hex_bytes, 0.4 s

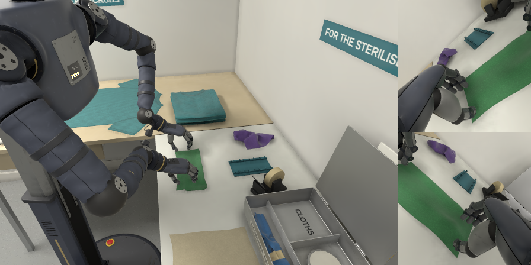R -65 727 756, 23 97 7, 92 -24 30, 42, tips 15 19 124, 21 75 126, 4 75 125, -12 76 122, -27 78 109. L -85 726 956, 24 97 1, -97 24 -3, 41, tips 15 -19 125, 21 -75 125, 4 -75 125, -13 -76 122, -28 -77 109. Base. Camera 1611, -1 56 83, 100 1 0

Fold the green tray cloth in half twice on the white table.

8017D28938008008009138008008008008008008008008008008008008008008007FE816892800800800919800800800800800800800800800800800800800800800800800800
